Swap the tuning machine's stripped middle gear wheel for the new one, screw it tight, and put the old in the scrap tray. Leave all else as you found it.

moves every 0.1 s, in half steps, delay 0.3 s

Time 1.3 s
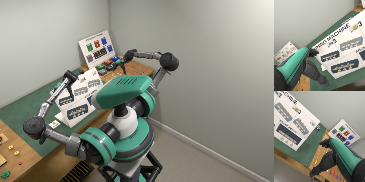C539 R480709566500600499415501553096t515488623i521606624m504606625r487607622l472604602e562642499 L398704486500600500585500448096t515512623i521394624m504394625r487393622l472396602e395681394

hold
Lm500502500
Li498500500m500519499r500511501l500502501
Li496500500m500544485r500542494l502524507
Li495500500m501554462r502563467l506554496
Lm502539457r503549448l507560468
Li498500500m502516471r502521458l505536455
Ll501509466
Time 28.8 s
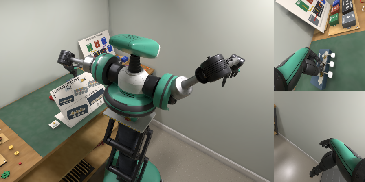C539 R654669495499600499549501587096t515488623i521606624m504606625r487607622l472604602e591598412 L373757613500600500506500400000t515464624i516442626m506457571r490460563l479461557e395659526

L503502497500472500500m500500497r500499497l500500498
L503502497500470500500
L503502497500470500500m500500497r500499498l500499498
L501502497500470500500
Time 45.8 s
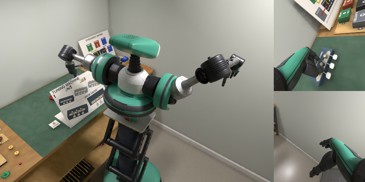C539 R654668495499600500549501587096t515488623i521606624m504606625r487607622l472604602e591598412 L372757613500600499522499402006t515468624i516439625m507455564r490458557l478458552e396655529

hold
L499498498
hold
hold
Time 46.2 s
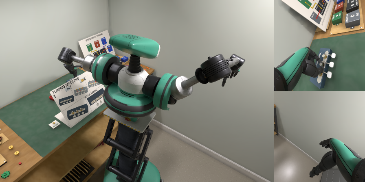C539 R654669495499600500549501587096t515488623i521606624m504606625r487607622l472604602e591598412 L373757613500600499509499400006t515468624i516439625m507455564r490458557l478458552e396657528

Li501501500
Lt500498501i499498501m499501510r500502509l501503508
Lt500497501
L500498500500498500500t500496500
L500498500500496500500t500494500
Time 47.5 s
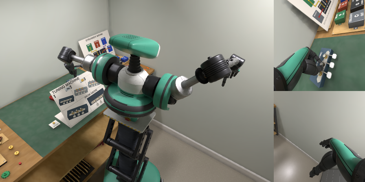C539 R654668495499600500549501587096t515488623i521606624m504606625r487607622l472604602e591598412 L373757613500600500519500402000t515463624i516440625m506456572r490460564l479461557e396655528

L502500499499478498500m500500497r500500497l500500498
L502500499499476498500e509490516
L502500499500476500500m500500497r500499497l500499498
L502500499501478502500
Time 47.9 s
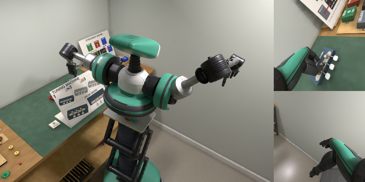C539 R654669495499600499549501587096t515488623i521606624m504606625r487607622l472604602e591598412 L373757613500600499534499406000t514462624i516440625m506456568r490460561l479461555e398651532

L503500501502466499500t504486495i503515495m500500497r500499498l500499498
L503502501500434500500t504484494i503516494l500499499
L501502502501406502500m500499498r500499499
L503500503501392502500l500499499
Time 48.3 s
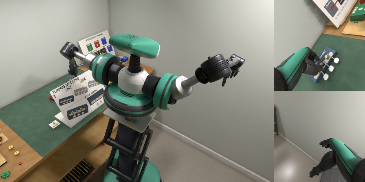C539 R654669495499600499549501587096t515488623i521606624m504606625r487607622l472604602e591598412 L373757613500600500549500413000t514462624i516440625m506456565r490459558l479460552e399649534

L502500504501388502500i502515495r500499499
L500502504500388500500
L500502504500392500500
L501502502498408501500t507483494r499499500
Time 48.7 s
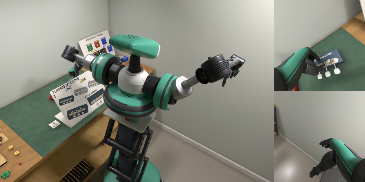C539 R654669495499600500549501587096t515488623i521606624m504606625r487607622l472604602e591598412 L373757613500600501593500463000t513462624i516440625m506455563r490458556l478459551e400656535

L501502502498420501500
L501502502500434500500
L502502499500460500500
Lt509483494
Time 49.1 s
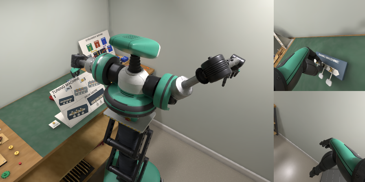C539 R654669495499600500549501587096t515488623i521606624m504606625r487607622l472604602e591598412 L373757613500600500592500539000t512463624i516441625m506455563r490457556l478459551e412677545

hold
hold
L500502500499504498500t504488496i501510497
L499502503499512498500t500496499i500503499
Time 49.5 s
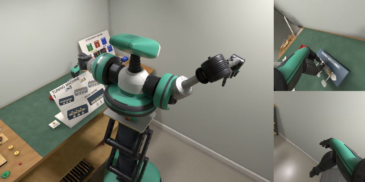C539 R654669495499600500549501587096t515488623i521606624m504606625r487607622l472604602e591598412 L374757613499600500584500555000t514463624i516441625m506455563r489457556l478459551e418681550

L497502503500538500500t499501500i500499500
L498502501500564500500t499501500i500499500
L499502498499582498500t500502500i500499500
L498500496498596496500t500502500i500498500
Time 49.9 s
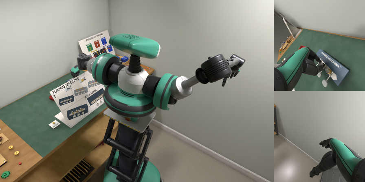C539 R654669495499600500549501587096t515488623i521606624m504606625r487607622l472604602e591598412 L373757614499600500590501544001t514463624i516439625m506455563r489457556l478459551e414679546

L500500496498606496500
L502500495497612497500i500501500
L500498496498610496500t500500499i500501500
L498498496498604496500t501502500m500500502r500501502l500501501
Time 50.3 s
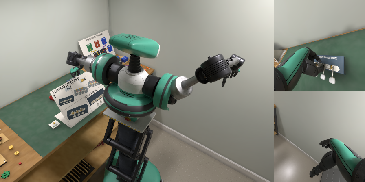C539 R654668495499600500549501587096t515488623i521606624m504606625r487607622l472604602e591598412 L373757614499600500598501480006t514467625i516437625m506455563r489457556l478459551e401662537

L498500496498596496500i500499500m500500504r500500504l501502505
L498498496499570498500t501502500i499499500m500501504r500501505l500501504
L497496499502540499500
L500498500502524499500m500500502l500500502e502500499
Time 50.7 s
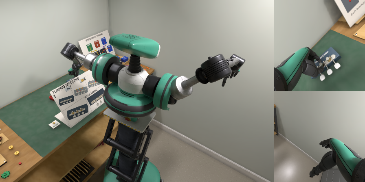C539 R654669495499600500549501587096t515488623i521606624m504606625r487607622l472604602e591598412 L373757613500600499565499424006t514468624i516438625m506455564r490458557l478459551e400651535

L500500500502520499500m500500502r500500502
Re500502500 L496496500503516501500m500500502l501500502e495506493
Re500504500 L494496501500516500500m500500502e488514481
L498498501499518498500m500500502r500501501l501500502
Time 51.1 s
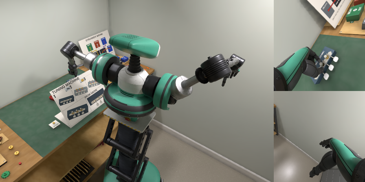C539 R654668495499600500549501587096t515488623i521606624m504606625r487607622l472604602e591598412 L373757613500600500539500408007t515469624i515437626m506456568r490458562l478460556e400649535

L502500499499520498500m500500502r500501501
L503500501499520498500m500500502r500500502
L503502501499520498500m500500502r500500502l500500501
L501500502500520500500m500500502
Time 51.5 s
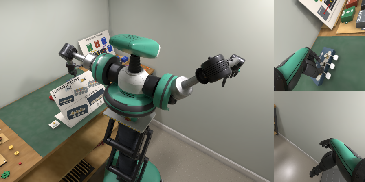C539 R654668495499600500549501587096t515488623i521606624m504606625r487607622l472604602e591598412 L372757613500600500527500404007t515469624i515437626m507456570r490459564l479460558e397652530

L503498501500520500500m500500502r500501501l500501501
L501498502500516500500m500500502
hold
L500500500
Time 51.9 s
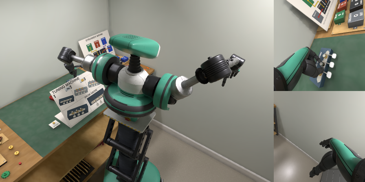C539 R654669495499600500549501587096t515488623i521606624m504606625r487607622l472604602e591598412 L373757613500600500513500401007t515469624i515437626m507456573r490459566l478461559e396656528

hold
hold
L500498500500498500500t500496500i501505500
hold
L500500500500496500500i501506500
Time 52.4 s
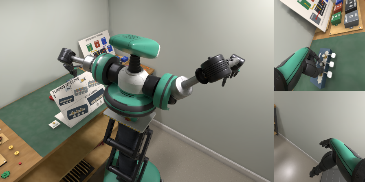C539 R654669495499600500549501587096t515488623i521606624m504606625r487607622l472604602e591598412 L373757613500600500509500400007t515469624i515437626m507456574r490460566l478461560e396657527

L500500500500496500500t500497500i500500499
L502500499500496500500t500497500
L501500497500492500500t501498499i501507498
L499500498500486500500t501492497i502515496m500500497r500500498l501499498
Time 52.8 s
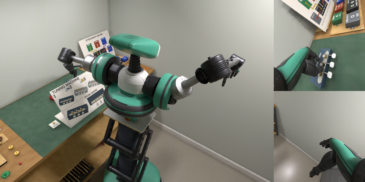C539 R654669495499600500549501587096t515488623i521606624m504606625r487607622l472604602e591598412 L373757613500600500512500401002t515465624i516440626m507456574r490460566l478461560e396657528

L499500498500480500500t502486495i503520494r500500497
L499500498498478501500i503520493m500500497r500500497l501499497
L501500497498476501500t502486495m500500497r500500497
L501500497500476500500i503518493m500500497r500500497l501500498
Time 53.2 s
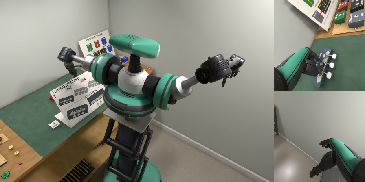C539 R654668495499600499549501587096t515488623i521606624m504606625r487607622l472604602e591598412 L373757613500600500521500402000t515464624i516441626m507456572r490460564l479461558e396654529

L503502497500476500500m500500497r500500497l500500498
L503502497500476500500m500500497r500500497l500500498
L503502497500476500500
L503502497500476500500m500500497r500499497l500499498
